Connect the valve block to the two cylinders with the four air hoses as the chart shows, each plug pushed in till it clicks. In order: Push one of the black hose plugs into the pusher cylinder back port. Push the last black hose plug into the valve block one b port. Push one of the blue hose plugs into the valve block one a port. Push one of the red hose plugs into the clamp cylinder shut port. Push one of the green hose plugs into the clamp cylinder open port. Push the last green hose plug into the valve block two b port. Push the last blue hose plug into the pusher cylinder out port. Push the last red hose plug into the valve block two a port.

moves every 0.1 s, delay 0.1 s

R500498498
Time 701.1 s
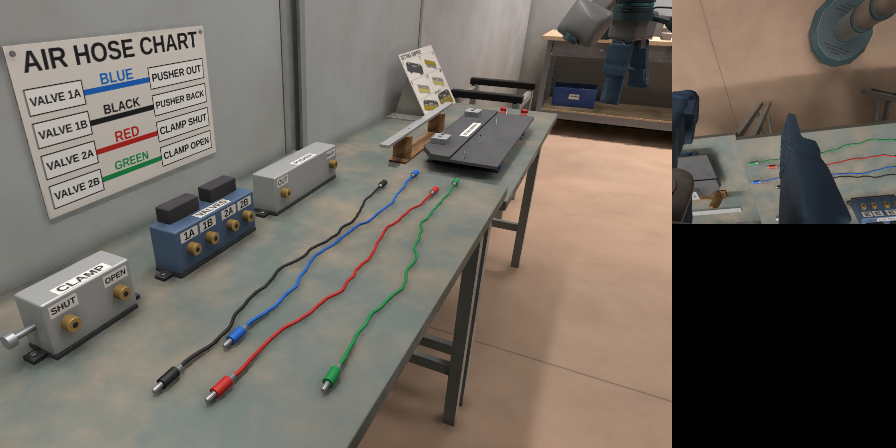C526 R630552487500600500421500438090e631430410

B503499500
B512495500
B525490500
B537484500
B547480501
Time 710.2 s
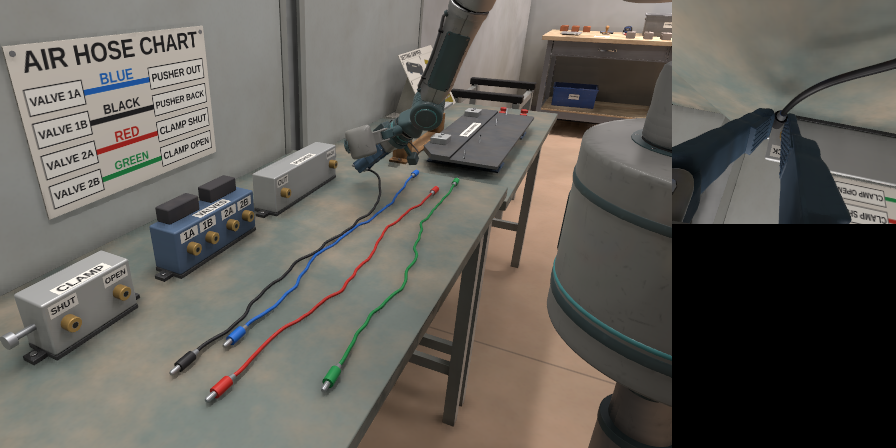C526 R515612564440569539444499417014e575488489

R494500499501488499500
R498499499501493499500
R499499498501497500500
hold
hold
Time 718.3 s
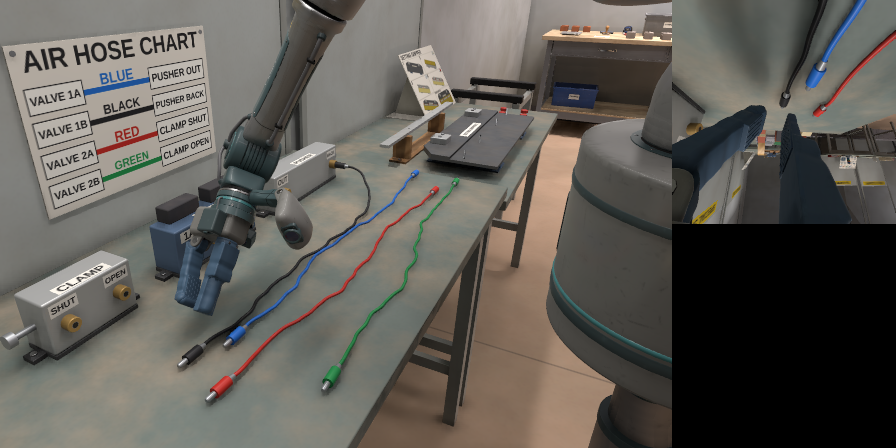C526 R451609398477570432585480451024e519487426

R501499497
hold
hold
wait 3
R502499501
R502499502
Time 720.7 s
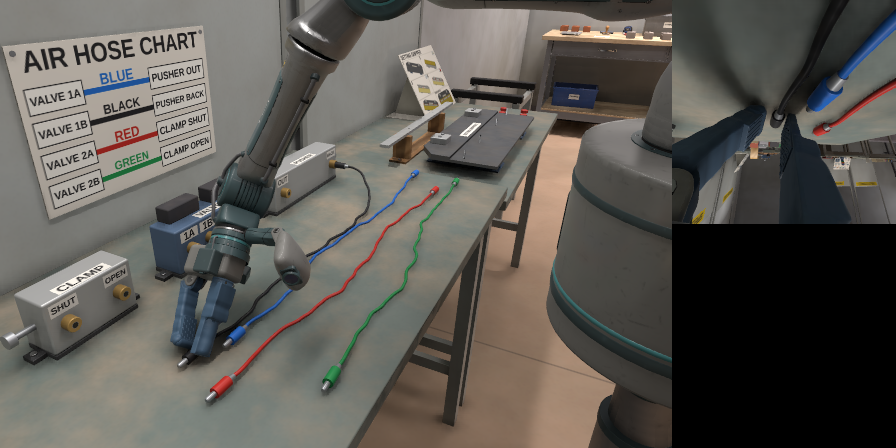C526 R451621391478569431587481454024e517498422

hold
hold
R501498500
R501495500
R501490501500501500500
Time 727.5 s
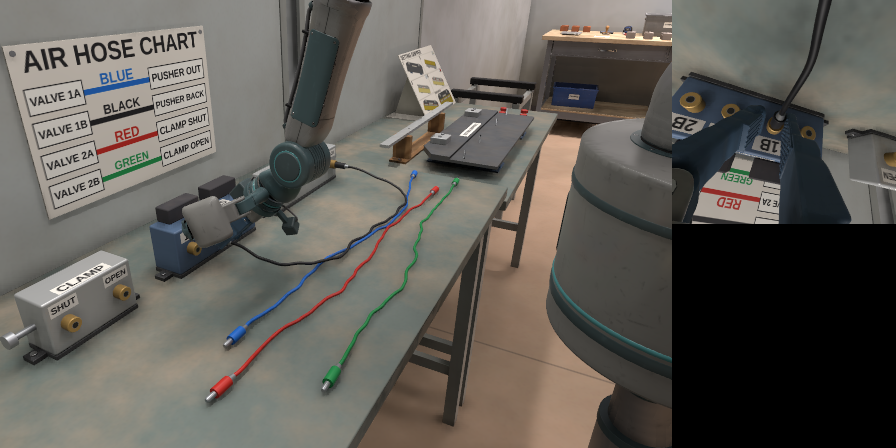C526 R445611459437571530457500410024e522477428

R505493497
R508487494499496500500
R510483492499492500500
R511480490499487501500
R512480486498483501500
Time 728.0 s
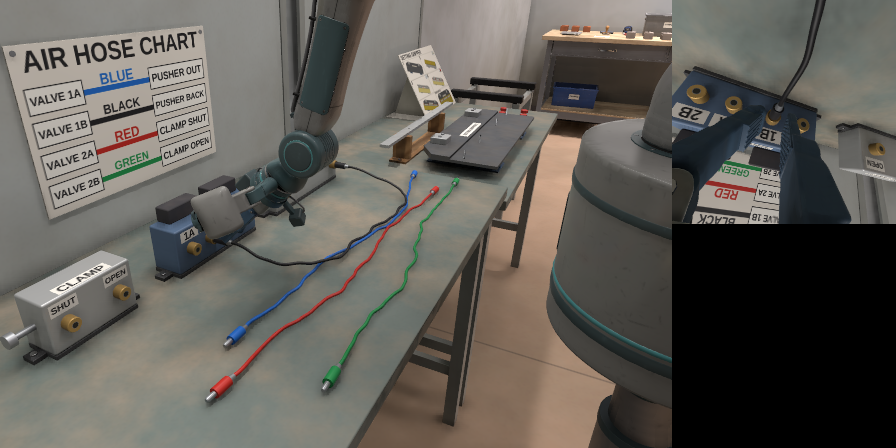C526 R449605456434571523466499406024e525470429

R512481482497480501500
R513483479497479500500
R514486476497479500500
R514488475497479500500
R513492473496479500500
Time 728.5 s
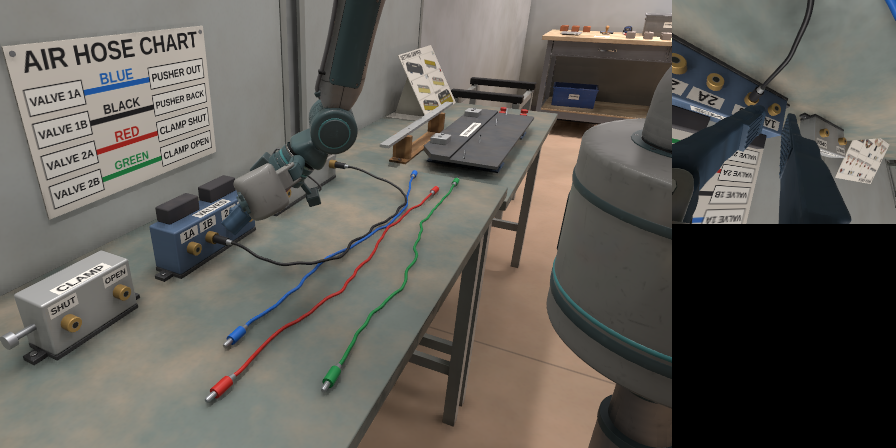C526 R455597446430571496500495400024e530462435

R512494473497479500500
R512496472497479500500
R512498471497479500500
R511501470497479499500
R510504471497479499500
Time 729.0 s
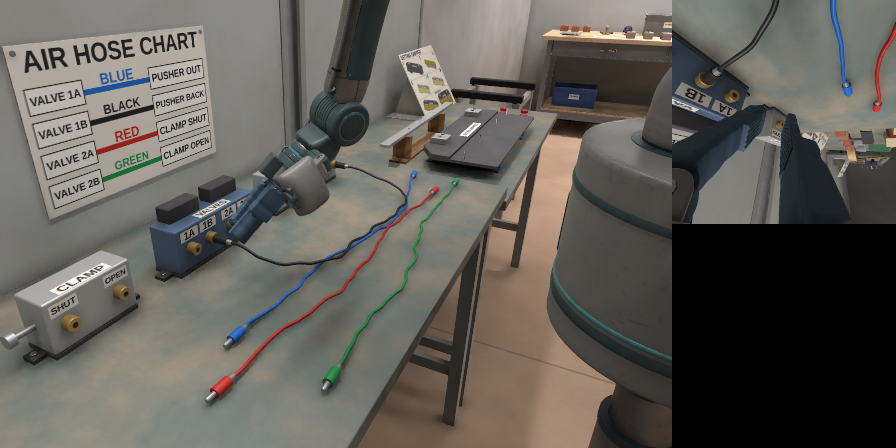C526 R460596432437571469535490407024e531462437

R509506472497479499500
R509509473497479498500
R508511474497479498500
R506512475498479499500
R506514476498479499500
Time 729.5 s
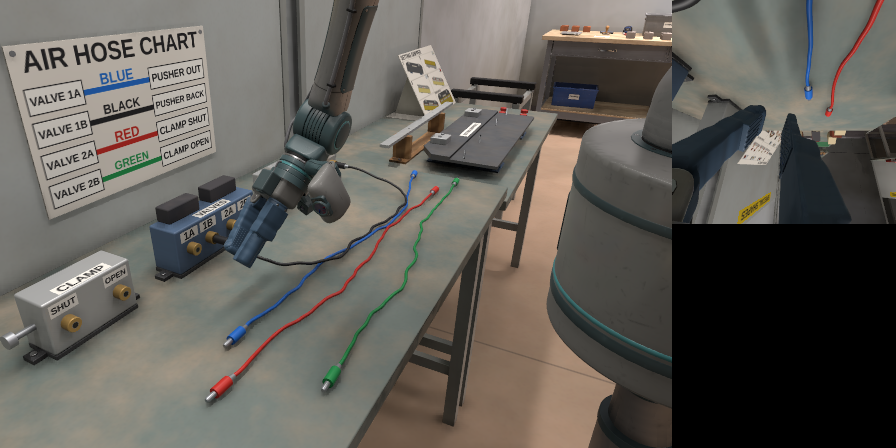C526 R463602418454570445566486426024e528470437

R505514477498480498500
R505514480498481498500
R504512484499482498500
R504508489499486499500
R503504493499490499500
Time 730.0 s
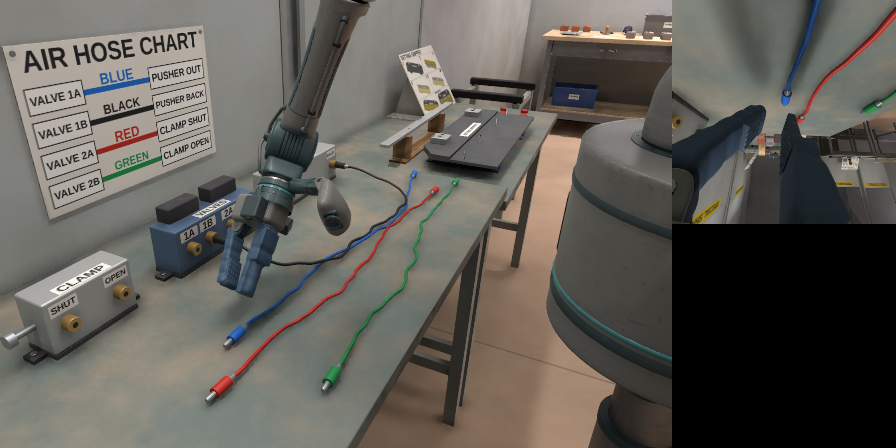C526 R465609409477570432585481451024e524481435

R503501497
R502500499
hold
hold
R500502496
R499507492
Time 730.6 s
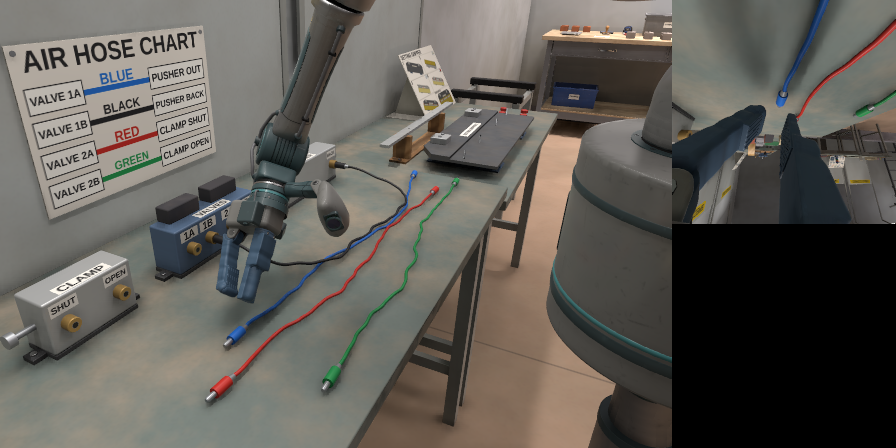C526 R465610408480570431587481455024e523483434

R499514489
R500518489500499501500
R502519489
R502517492
R502512494
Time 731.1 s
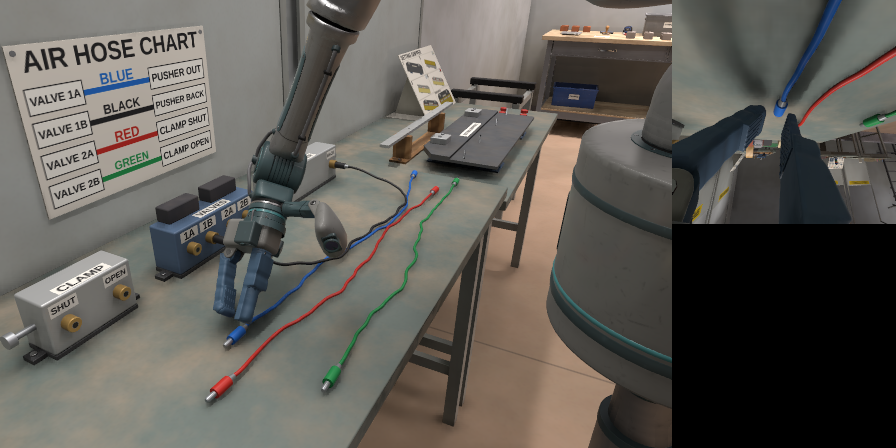C526 R464618403480569431588481456024e521491432

R502508496
hold
hold
hold
R501500500500500499476
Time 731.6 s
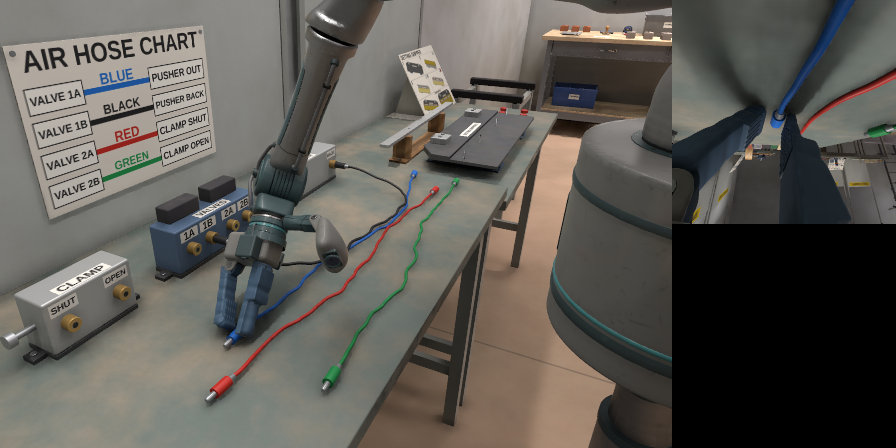C526 R464621402480569431588481456024e520493431

hold
hold
hold
R502498499
R502496499
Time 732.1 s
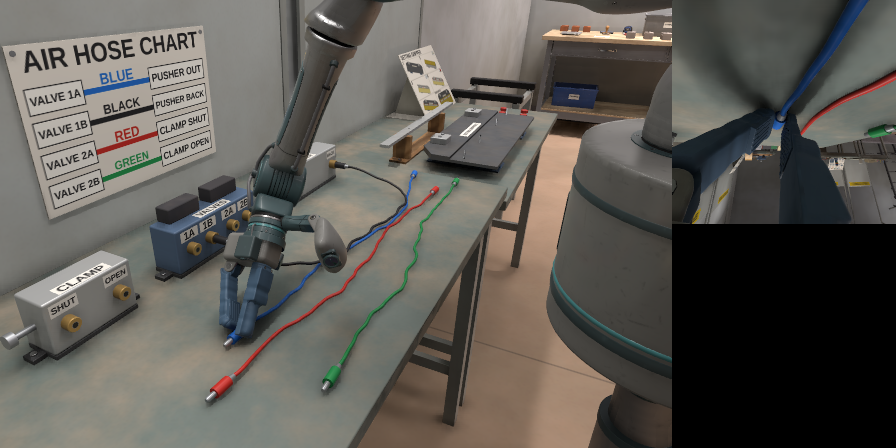C526 R464621402480570431587481456013e520493431

R501493499500501501500
R500488501500504501500
R500484502500507501500
R500480503501512501500
R499477505501516502500
